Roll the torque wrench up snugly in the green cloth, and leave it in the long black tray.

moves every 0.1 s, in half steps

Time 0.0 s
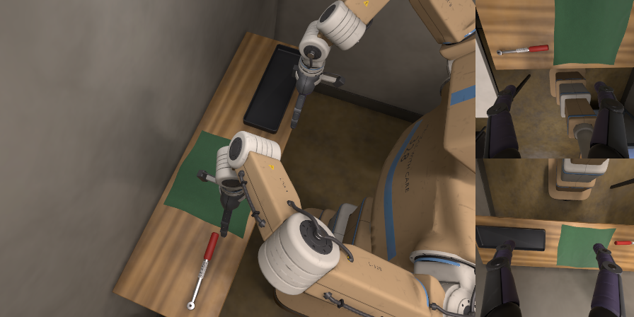C564 R540715396500600500465500406126t500426646i500574647e584626425 L495723325500600500535500594126t500575646i500426647e521637278

R502498498 L502498498
B502501500
B509505499
L502498498 B517510498
B524514497
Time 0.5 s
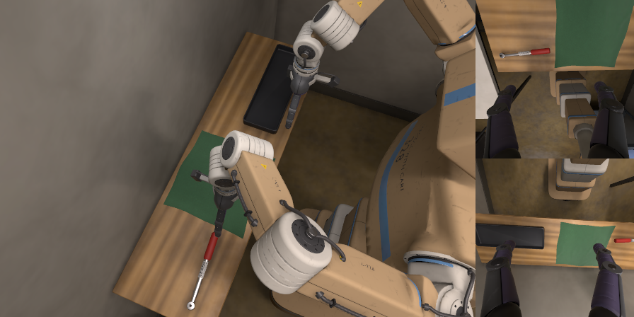C564 R537715396500600500465500406126t500426646i500574647e580626424 L491723325500600500536500593126t500575646i500426647e516637278

B530517497
B535520496
R504496498 B535520496
B535520496
B533519497
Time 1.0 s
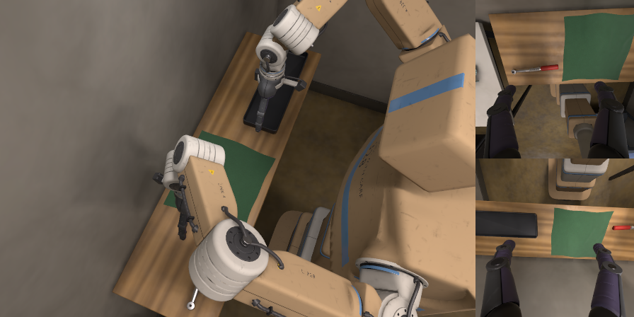C564 R515715393500600500463500407126t500426646i500574647e562626422 L468724323500600500537500593126t500575646i500426647e496637276

B527516497
B520512498
B511506499
hold
hold
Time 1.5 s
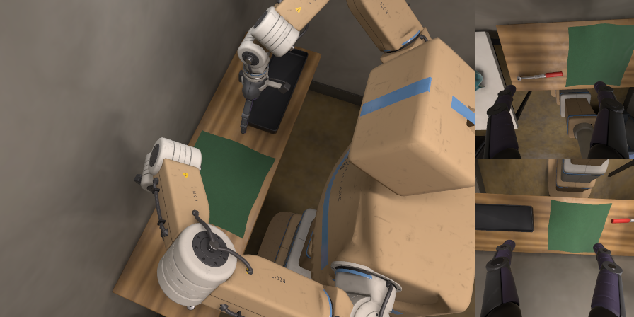C564 R508715392500600500463500407126t500426646i500574647e553626421 L461723322500600500538500593126t500575646i500426647e485636274

hold
hold
hold
hold
hold
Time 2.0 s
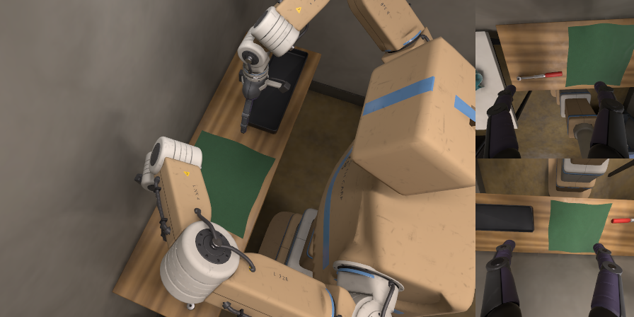C564 R507715392500600500463500407126t500426646i500574647e552626420 L460724322500600500538500593126t500575646i500426647e485637275

hold
hold
hold
R502500498 L502500498
R502510498e490530508 L502510498e498518504
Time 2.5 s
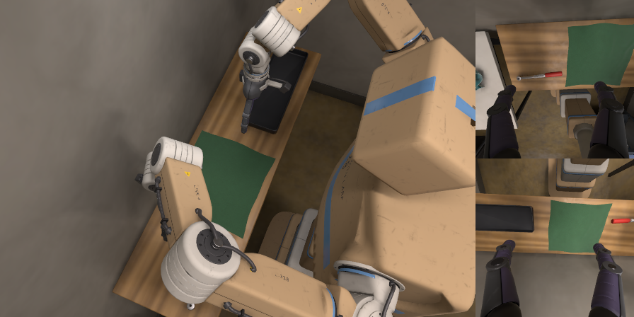C564 R508716392500600500463500407126t500426646i500574647e552626420 L461724322500600500538500593126t500575646i500426647e485637275

R502524498e486556514 L504524498e498534504
R502536500e486570516 L504536498e498548504
R504546500e484576514 L504546498e496554504
R504552498e484576512 L502552500e494556504
R502550498e486570508 L502550498e494554506
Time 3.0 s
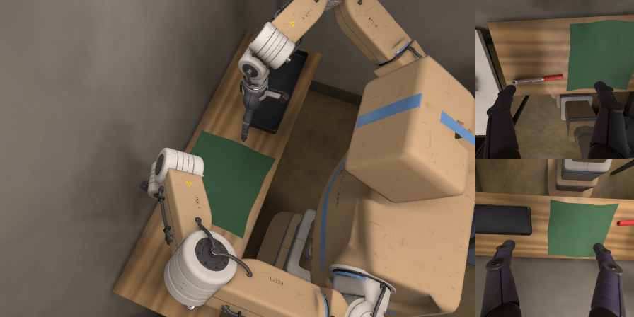C564 R508727392500600500463500407126t500426646i500574647e549644425 L461735322500600500538500593126t500575646i500426647e484648275

R502542498e488562504 L504542498e496550504
R504538498e490558504 L504538498e498548504
R504538500e492558504 L504538498e498548504
R502538500e492556502 L502538498e498546504
R502540498e492554500 L502540498e498548504
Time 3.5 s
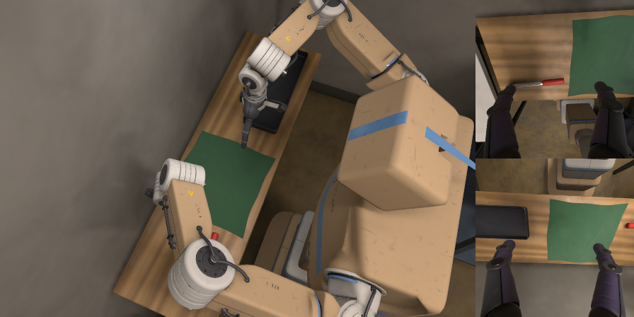C564 R508739392500600500463500407126t500426646i500574647e547660427 L461747322500600500538500593126t500575646i500426647e483661274

R502540498e494550500 L502540498e496550504
R504540498e496546498 L502540498e496550504
R504538498e496542498 L504538498e498548504
R502532498e498538498 L504530498e498544504
R502518498e498528496 L504518498e500534504
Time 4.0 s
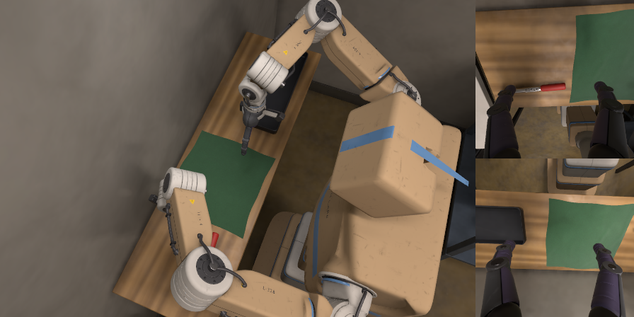C564 R508750392500600500463500407126t500426646i500574647e547671427 L461757322500600500537500593126t500575646i500426647e482673274

hold
hold
hold
hold
R502500500
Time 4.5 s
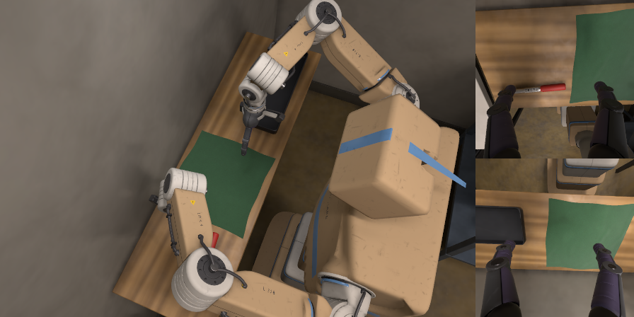C564 R508750392500600500463500407126t500426646i500574647e547672427 L461758322500600500538500593126t500575646i500426647e482674274

R504500500t500508500i500492500 L502500498500496500500t500492500i500508500
R508504500498500498500t500512500i500488500 L504504492502482498500t500488500i500512500
R510510500t500511500i500489500e502500502 L508508486502470494500t500489500i500511500e494504486
R510512498498500498500t500509499i500490499e504498502 L508512482502464494500t500491500i500511500e492506482
R512512498496500498500t500506500i500489500e504500504 L510512482504462494500t500493500i500511500e490510478
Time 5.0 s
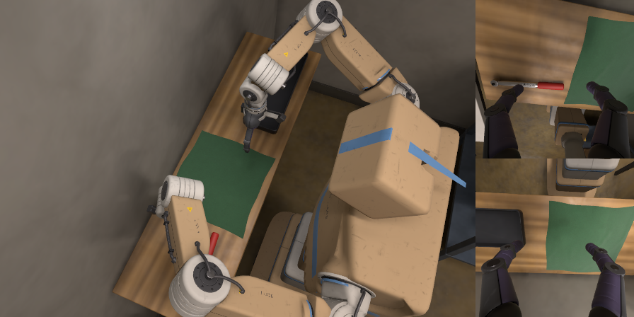C564 R509752392502600498463499407102t500440646i500558647e548672427 L462760319504600502516498599102t500560646i500441647e481675271

R514514500496500496500t500505500i500489500e504504506 L512514482504464494500t500495500i500511500e490510474
R514516500496500496500t500506500i500488500e502504506 L510514480502464494500t500495500i500511500e492508476
R516516500t500507500i500489500e504504506 L510514478502464494500t500494500i500511500e490512472
R516518500496500498500t500508500i500489500e504504508 L510516478504464494500t500493500i500511500
R516518500496500498500t500508500i500488500e504506508 L512516478504464494500t500492500i500511500
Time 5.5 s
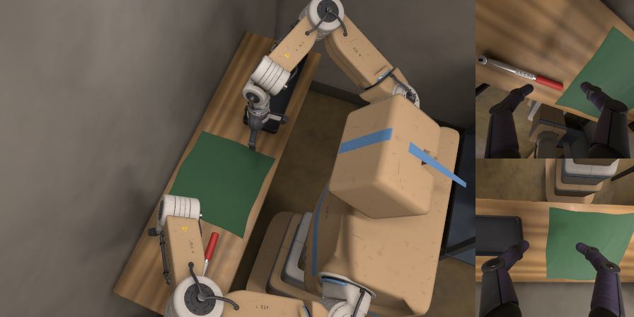C564 R513757393505600495463497407075t500450646i500542647e549673430 L464765314508599507482495598076t500550646i500458647e479678262

R516516500496500498500t500508500i500488500e502506506 L512516478502464494500t500492500i500512500
R516518500496500498500t500508500i500490500e502506506 L512516478502464494500t500492500i500512500
R516518500496500496500t500508500i500495500e500506504 L512516478502464494500t500492500i500510500
R516518502t500510500i500497500 L512516476504464494500t500492500i500506500
R516518502498500498500t500501500i500497500 L512516478504464494500t500489500i500504500
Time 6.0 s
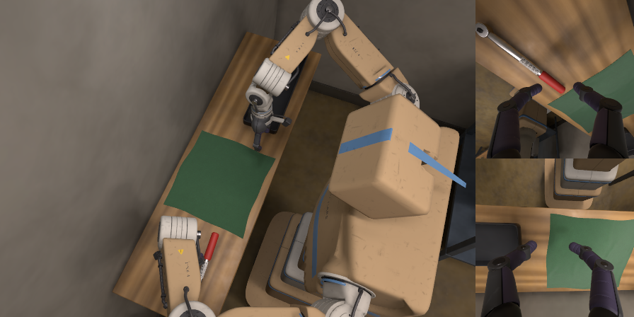C564 R517763393507599492463495407051t500464646i500531647e550674432 L467770309510599512450494586050t500538646i500471647e477684252

R518518500496500498500t500507499i500487497 L512516478502464494500
R516518500496500496500t500505500i500499500 L512516478502464494500t500493498i500512497
R514516502496500496500t500505500i500502500 L512514480504464494500t500495500i500501500
R514516500t500502500 L512514480504464494500t500497500i500498500
R514514500498500498500t500501500 L512514480502464494500
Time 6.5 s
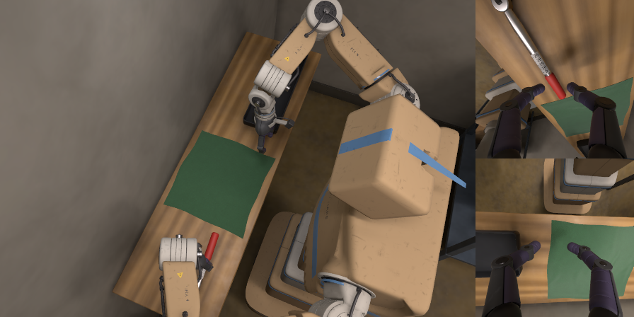C564 R520768393510599489462494408044t500468646i500529646e551678435 L469774303510598518424496564037t500528646i500475646e477689242

R514512500496500498500t500501500 L510512482502464494500
R512510502496500498500 L508510486502464494500i500499500
R510510502496500496500 L508508486504464494500
R508510500 L508508488504464494500
R508508500498500498500 L508506490502468496500
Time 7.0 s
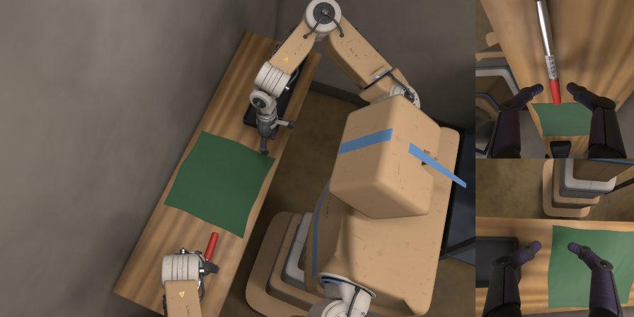C564 R522771393512598486462492408044t500469646i500530646e551681436 L471777300509597524408499538038t500528646i500473647e478694233

L506502494500482498500
hold
hold
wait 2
L502496500
R504496498 L504494500
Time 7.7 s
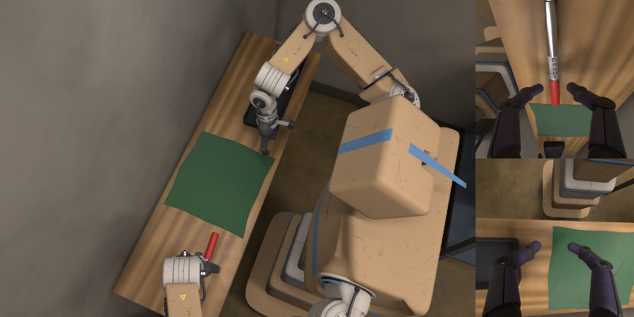C564 R523772393513598486462492408044t500469646i500530646e551682437 L471778299508597524405500531038t500528646i500473647e478695232

hold
R504496500
hold
hold
L504522498e496508502
L506548498e494522506
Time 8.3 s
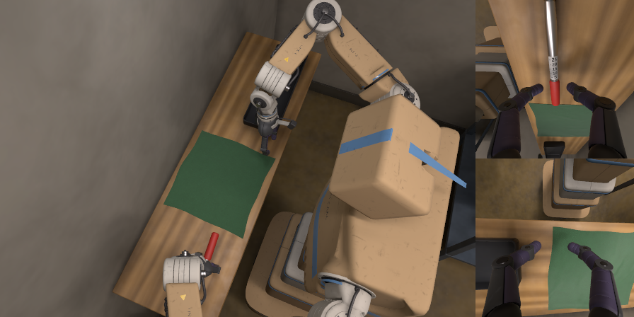C564 R523771393513598486462492408044t500469646i500530646e552681437 L471779299508597524405500531038t500528646i500473647e478695232

L504552500500498500500
L504544498
L504530498
L504520500
L502508500
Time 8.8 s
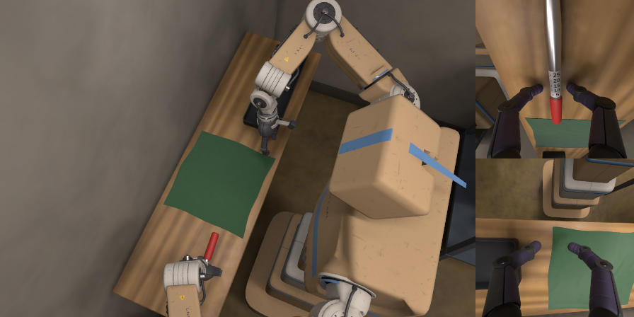C564 R523771393513598486462492408044t500469646i500530646e552681437 L472790299508597524405500530038t500528646i500473646e477701233

hold
L504506500500500500500
hold
Lt500496499i500506499
Lt500493498i500510498
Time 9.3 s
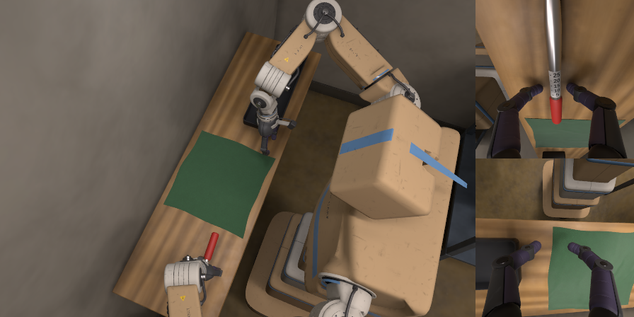C564 R523771393513598486462492408044t500469646i500530646e551682437 L472790299507597525405500530038t500527646i500473646e477701233

L504502500t500491498i500513497
L504496498t500489497i500514496
L504494498t500483495i500522492
Lt500481493i500525489
Lt500488497i500515495
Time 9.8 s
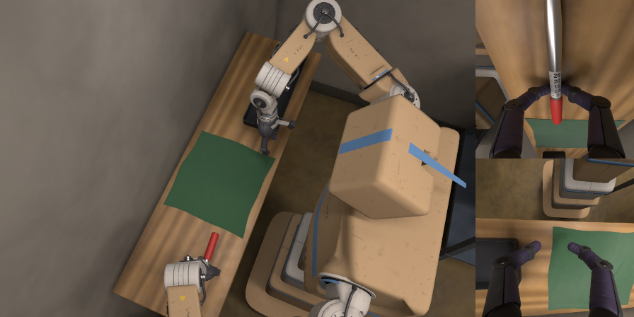C564 R523771393513598486462492408044t500469646i500530646e552682437 L472790299508597525405500530013t500517643i500487642e477701233

L502492500t500494499i500507499
L502482500
L504468502t500492498i500510497
L504452500
L502446500i500505499
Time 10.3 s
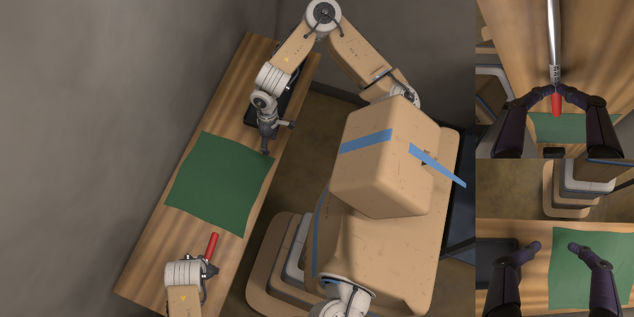C564 R523771393513598486462492408044t500469646i500530646e552681437 L472785299508597525405500530001t500511643i500493642e478698232

L502462500t500496500i500504500
Lt500503504i500495505
Lt500502503i500496504
Lt500500502i500499503
Lt500496500i500503501
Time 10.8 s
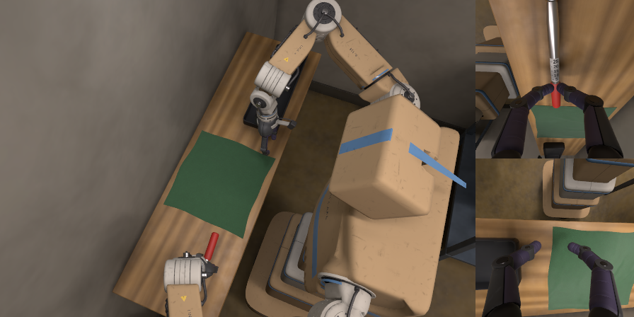C564 R523771393513598486462492408044t500469646i500530646e552682437 L472779299508597525405500530003t500511646i500491646e478695231

Lt500508500i500491500
L504494500t500518500i500481500
L504492502i500481500
hold
hold
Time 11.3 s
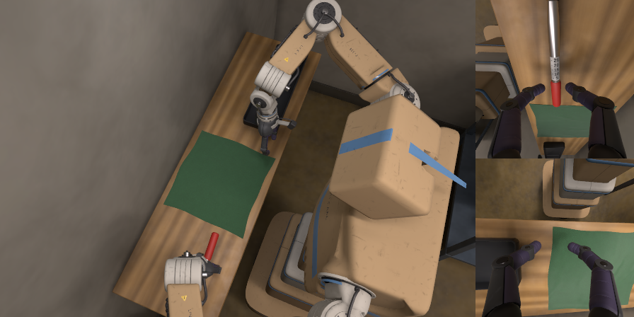C564 R523771393513598486462492408044t500469646i500530646e552681437 L472779299508597525405500530035t500526646i500475647e478695232

hold
hold
L502502500
L502520498
L502540498
L502546500
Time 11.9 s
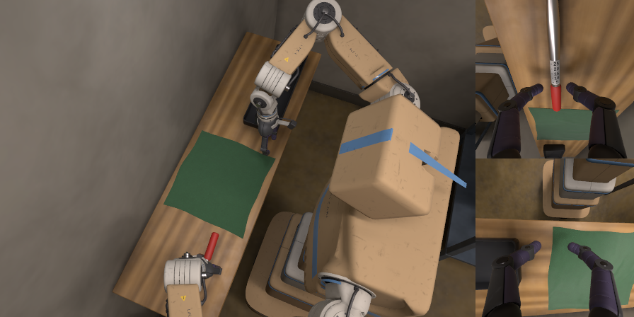C564 R523771393513598486462492408044t500469646i500530646e552681437 L472782299508597525405500530038t500527646i500473647e478698232

L502540500
L502526498
L502518500
hold
hold
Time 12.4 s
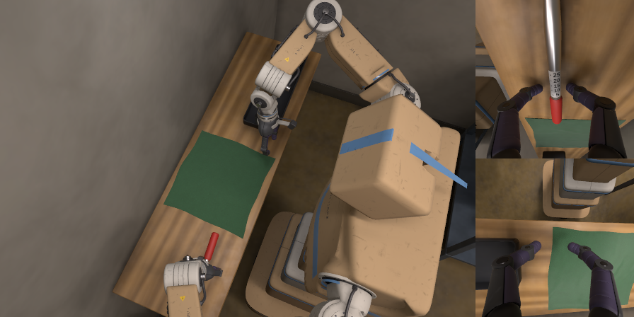C564 R523771393513598486462492408044t500469646i500530646e552681437 L472790299508597525405500530038t500527645i500472646e477702233

Lt500498500i500503500
Lt500495499i500508499
Lt500491498i500514497
L504502500t500491498i500515497
L506496498t500490497i500514496
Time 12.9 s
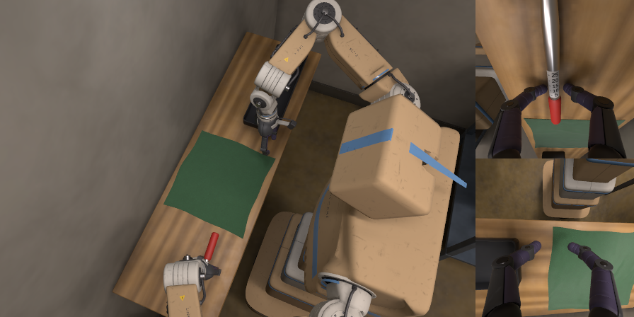C564 R523771393513598486462492408044t500469646i500530646e551682437 L471790299507597525405500530021t500520644i500483644e477702233

L506494498t500484495i500521492
Lt500484494i500520491
Lt500491498i500511497
L502492500t500494499i500507499
L502480500i500508498
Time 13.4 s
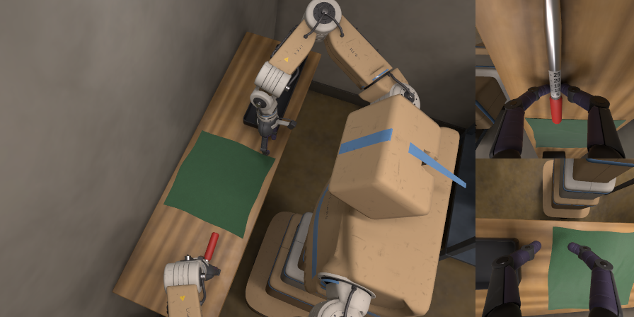C564 R523771393513598486462492408044t500469646i500530646e552681437 L472789299508597524405500530014t500516644i500486644e477701233

L502468500t500492498i500510497
L502452500t500492498i500511496
L504446500i500505499
L502462500t500496500i500503500
L502486500t500502504i500495505
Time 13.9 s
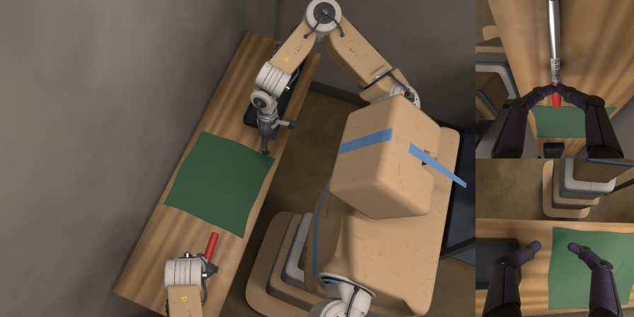C564 R523771393513598486462492408044t500469646i500530646e552681437 L472779299507597525405499530000t500509643i500494642e478696231

Lt500502503i500497504
Lt500499502i500499503
Lt500501500i500497501
Lt500515500i500484500
Lt500516500
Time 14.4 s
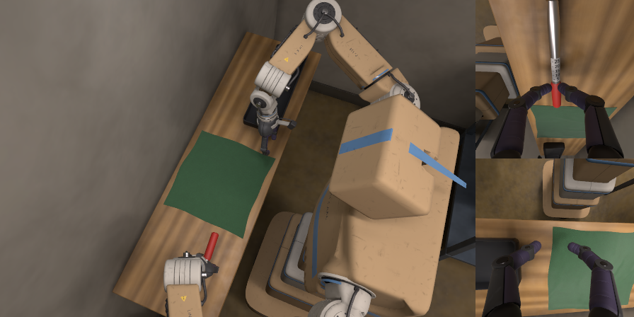C564 R523771393513598486462492408044t500469646i500530646e552682437 L472779299508597525405500530017t500517646i500484647e478696231

hold
L502496500
hold
L502498500
L502512500
L500530500
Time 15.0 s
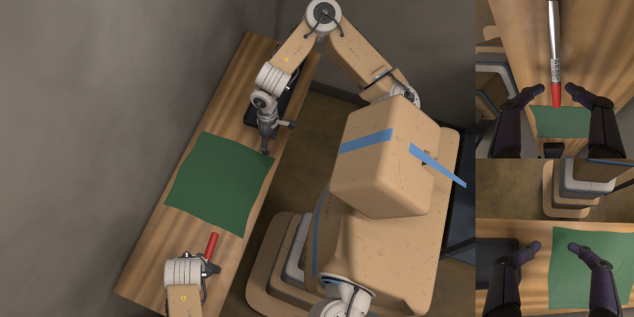C564 R523771393513598486462492408044t500469646i500530646e552681437 L472780299508597524405500530033t500525646i500475646e478697232

L498536500
L496532500
L500524500
L502516500
L502506500
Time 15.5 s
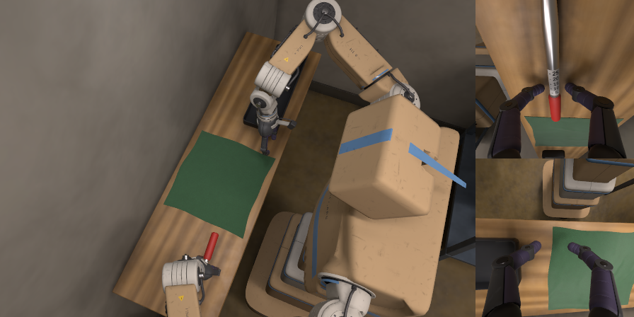C564 R523771393513598486462492408044t500469646i500530646e552681437 L471789299508597524405500530033t500525646i500475646e477702233

hold
L502498500500498500500
Lt500499500i500501500
Lt500492498i500511497
Lt500498500i500502500
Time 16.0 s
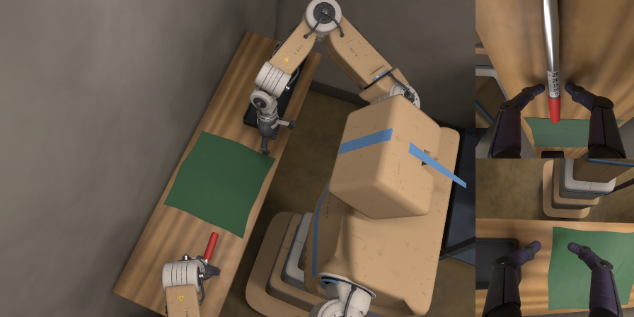C564 R523771393513598486462492408044t500469646i500530646e552681437 L471789299508597525404500529029t500523646i500477646e477702233

Lt500490497i500514496
Lt500497501i500502502
hold
Lt500503501i500498501
Lt500493497i500513495
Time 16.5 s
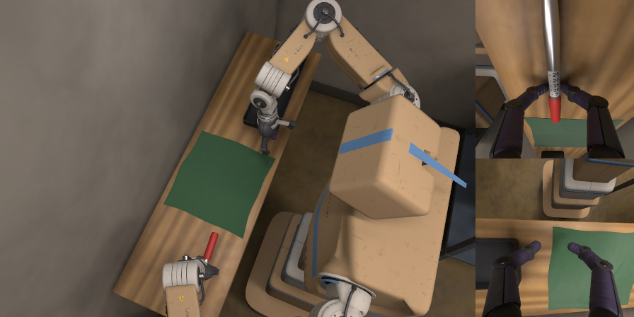C564 R523771393513598486462492408044t500469646i500530646e552682437 L471789299508597525404500529019t500518646i500483647e477702233

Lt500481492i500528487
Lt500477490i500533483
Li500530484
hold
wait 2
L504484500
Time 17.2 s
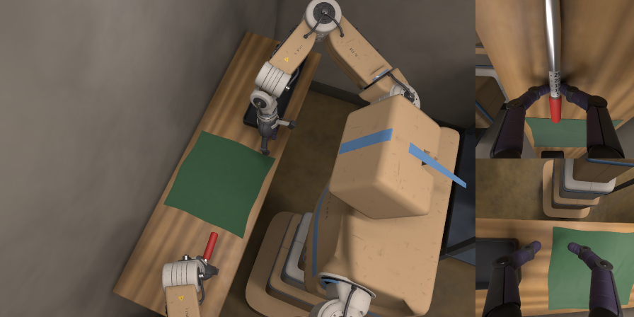C564 R523771393513598486462492408044t500469646i500530646e552681437 L471789299508597525404500529012t500514645i500486645e477702233

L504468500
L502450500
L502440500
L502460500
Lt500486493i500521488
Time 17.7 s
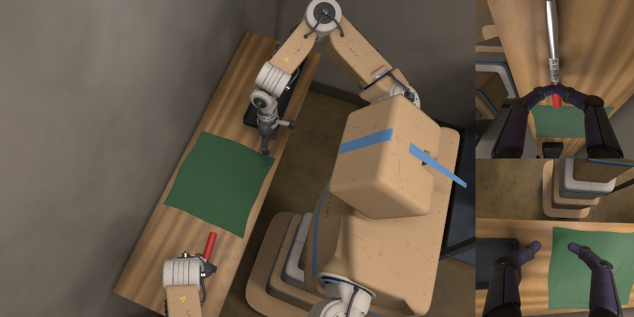C564 R523771393513598486462492408044t500469646i500530646e552681437 L471779299507597525404500529000t500507642i500496641e478697231

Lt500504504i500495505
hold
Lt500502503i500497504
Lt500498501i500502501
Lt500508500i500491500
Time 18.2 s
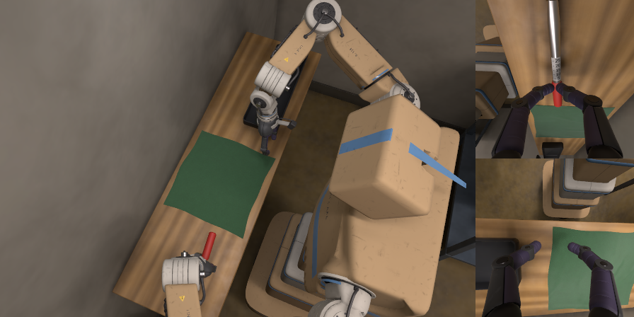C564 R523771393513598486462492408044t500469646i500530646e552682437 L471779299508597525404500529000t500509646i500492647e478697232

Lt500515500i500484500
hold
hold
hold
hold
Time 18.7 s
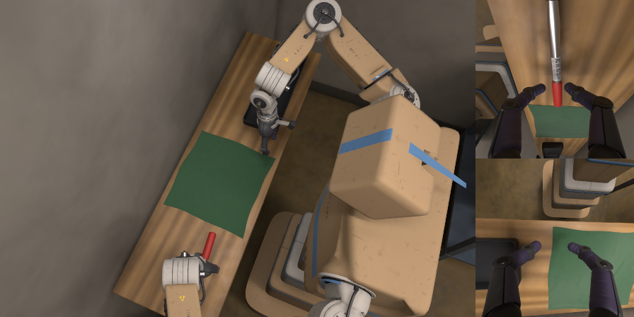C564 R523771393513598486462492408044t500469646i500530646e552682437 L471779299508597525404500529031t500524646i500477647e478697232

L502502500
L502520500500498500500
L502536500
L502540500500498500500
L500532500
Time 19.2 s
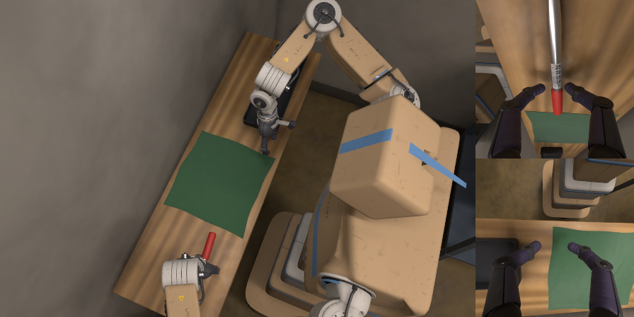C564 R523771393513598486462492408044t500469646i500530646e552682437 L470786299508597525404501528031t500524646i500476647e478701232

L502524498500498502500
L502514500
L502504500
L502500500
Lt500496500i500505500
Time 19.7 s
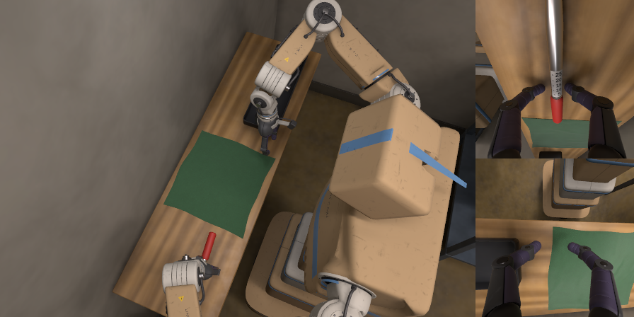C564 R523771393513598486462492408044t500469646i500530646e552681437 L470789299507597525404500527031t500524646i500476646e477703233

Li500504500
Lt500496500
Lt500496500i500505500
Lt500496500
Lt500496500i500504500
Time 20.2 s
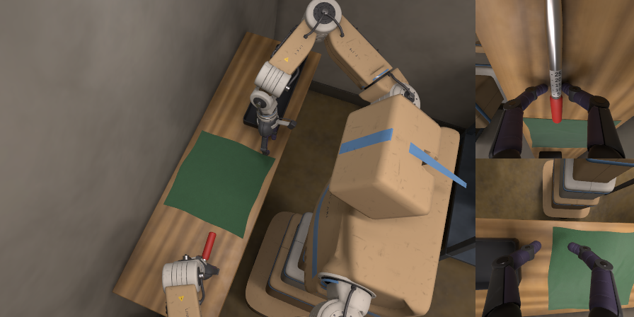C564 R523771393513598486462492408044t500469646i500530646e552682437 L470789299507597525404500527020t500519646i500482646e477703233

Lt500495500i500504500
Li500504500
Lt500495500i500504500
Lt500496498i500506498
Lt500487494i500519492
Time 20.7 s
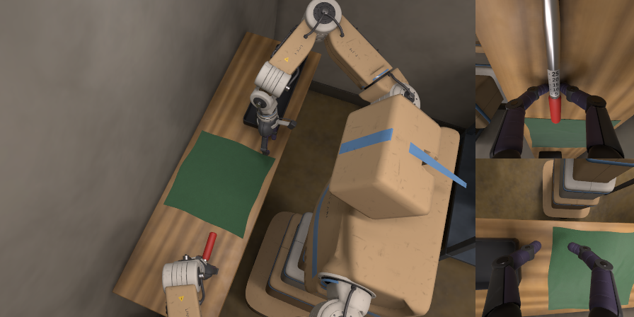C564 R523771393513598486462492408044t500469646i500530646e552682437 L470789299506597525404499527014t500515646i500484646e477703233

Lt500479490i500530484
Lt500478489i500532482
Lt500478489
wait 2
L504492498
L504486498
L502474502
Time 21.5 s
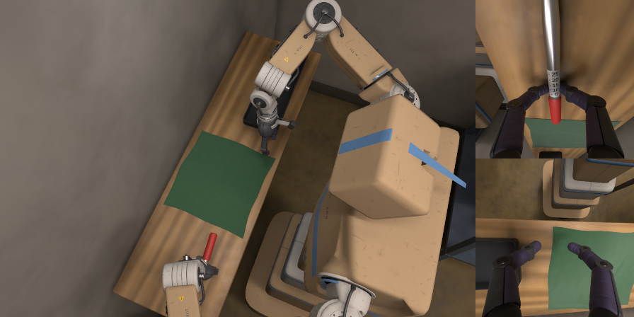C564 R523771393513598486462492408044t500469646i500530646e552682437 L471789299507597524404500527011t500514645i500486646e477702232

L500462502
L502450502
L502450500
L502466500
hold
